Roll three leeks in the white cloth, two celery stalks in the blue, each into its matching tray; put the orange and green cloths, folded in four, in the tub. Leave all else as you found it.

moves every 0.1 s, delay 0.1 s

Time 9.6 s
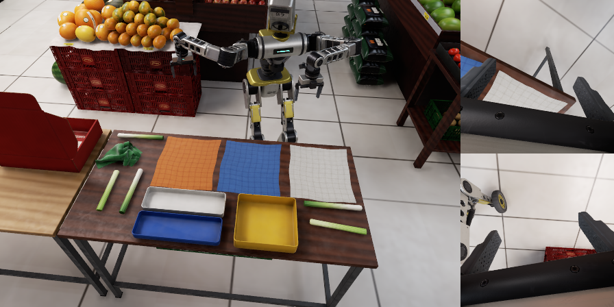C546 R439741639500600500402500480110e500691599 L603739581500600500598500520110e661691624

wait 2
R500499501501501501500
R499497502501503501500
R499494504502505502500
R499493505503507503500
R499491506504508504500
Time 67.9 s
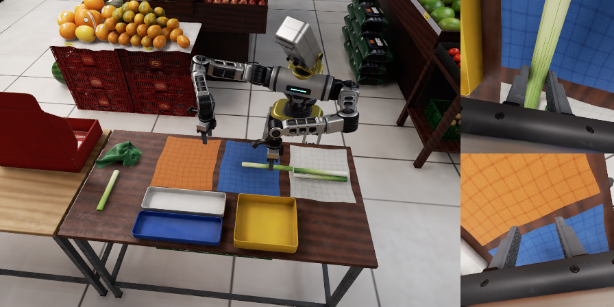C546 R476756523500600500534500594050e466700595 L545765486499600492512508599024e615703494

L465525514
L469530510
R500500500 L480533506
L492533502
L498528499
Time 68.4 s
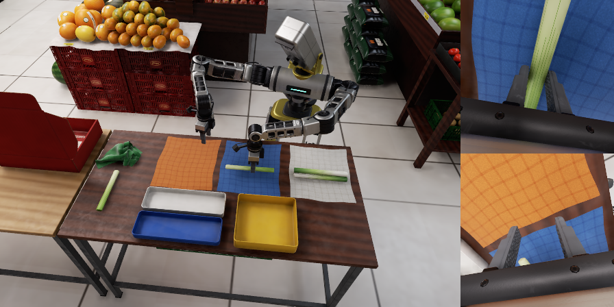C546 R475756523500600500534500594050e466700595 L530779492500600492510508599024e601712500

L500521499
L500511500
hold
hold
hold
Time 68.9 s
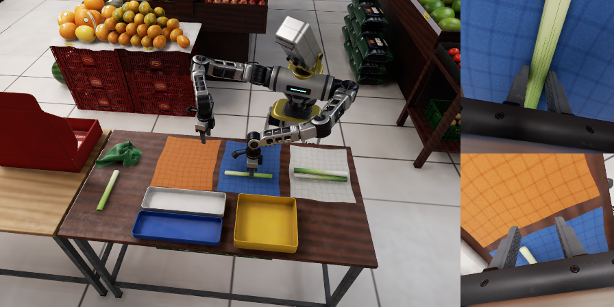C546 R475756523500600500534500594050e466700595 L530788492500600492510508599024e600717501

L500500500500500500506
L500500500500500500518
L500499500
hold
hold
hold
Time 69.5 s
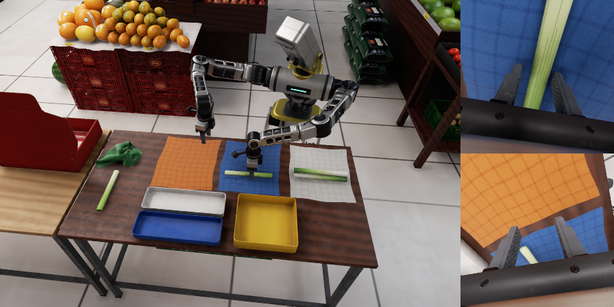C546 R475756523500600500534500594050e466700595 L530788492500600492510508599042e600717501

L501488500
R501500498 L501474500
R505500495 L503463500501501500500
R509500493 L508459498501502500500
R517500489e503492487 L520464492502504500500
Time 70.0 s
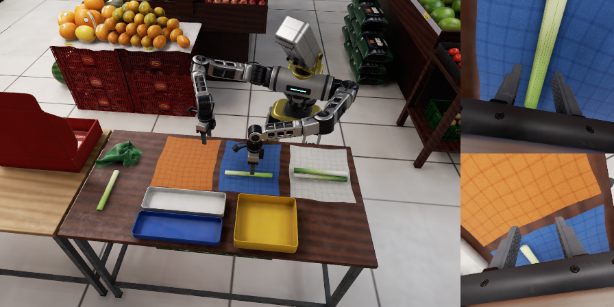C546 R477756521500600500534500594050e467699593 L531773492499600492512508599042e603708499

R526501486e505488482 L531472486503505499500
R530501484e505491480 L537479482503505499500
R532501484e506492478 L539484482502505500500
R533501485 L540488481502504500500
R534501483 L541489479503504499500
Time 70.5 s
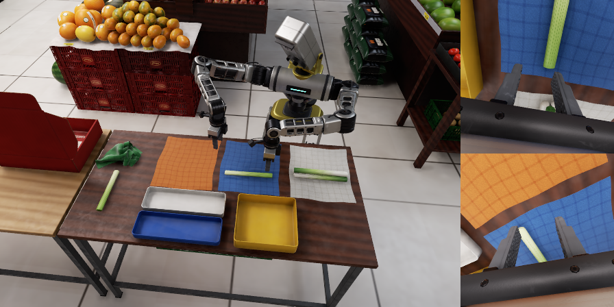C546 R493757513500600500534500594050e470694581 L551762483499600496521504598042e624702491

R535502481 L541491478503505499500
R536502479500500500497 L539494477502505499500
R537501476500501500497 L537497476502505499500e531498497
R537501473500502500500 L535499475501505499500
R535502470499503500500e524494464 L532500474500505500500
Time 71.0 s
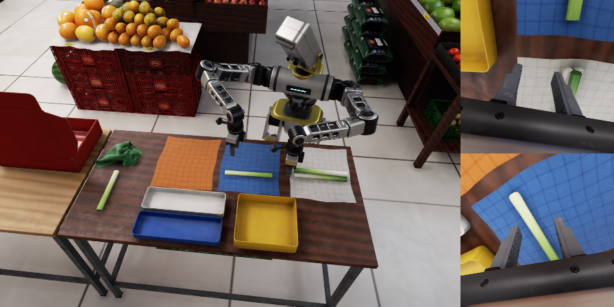C546 R513758501500600501536499593047e479691563 L572759470500600500530500595042e642701488

R534502468499503500496e527496465 L529501474500505500500
R533501467e529500465 L525501475500505499500
R531501466500502499500e530503467 L523500475500505499497
R527501469499503499500 L519500477500504500500
R523501473499502500497 L516500481500504500500
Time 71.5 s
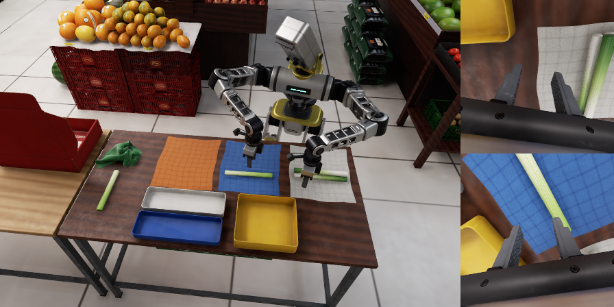C546 R531759483500600500540500591043e495691544 L586759456500600500539500592039e651703488

R518501478 L511500485500503500500
R513501484500501500500 L507500489500502500500
R506500492 L504500494
hold
R500500500
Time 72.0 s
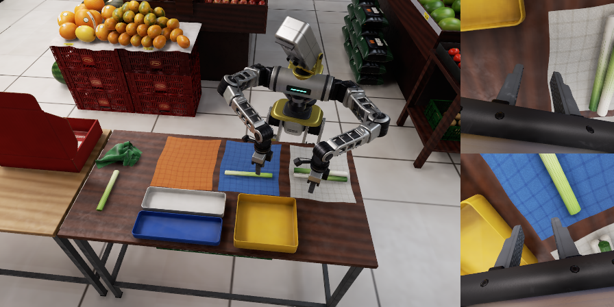C546 R537759476500600500542500591040e502693538 L590759451500600501542500591039e652704488

hold
B500500501
B498500510
B493500525
R501500500 B489500542
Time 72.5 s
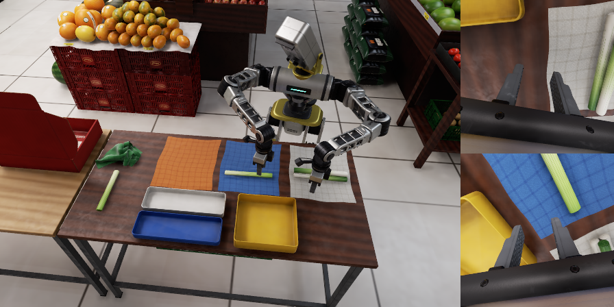C546 R541759475500600500539500592040e504693536 L595759452500600501539499592039e655703491

R502499500 L502500501 B486499555
B484499563
L501500500 B483499564
B485499559
B488499549
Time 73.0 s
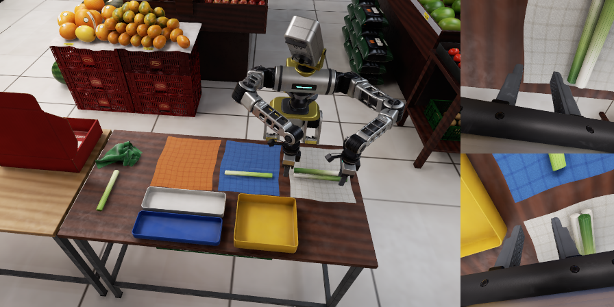C546 R571759474500600500517500599040e522693525 L629759464500600500517500599039e679704516

B491500535
L498500500 B496500517
R499500500
R498501499 L498500499
L499500499
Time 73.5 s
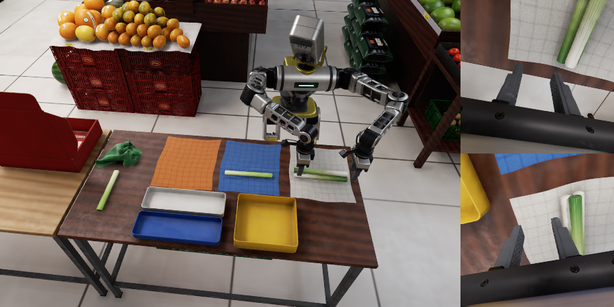C546 R579759475500600500510500599040e527693523 L637759469500600500511500599039e684703523

hold
hold
hold
R502508495 L501508495
R504517490500500500497 L501517490500500500497
R506526487 L501526486
